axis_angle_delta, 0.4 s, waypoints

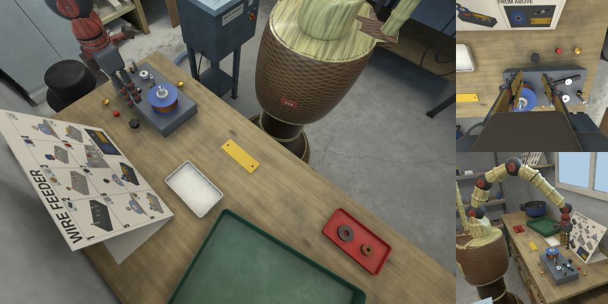R 473 -455 917, 0 0 -100, -32 -95 0, 46. Camera 748 3 1438, -40 -17 -90, -43 90 2

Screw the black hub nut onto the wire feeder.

position: 2.4 -2.1 -9.5; rotation: -0.62 -0.79 0.00 0.7
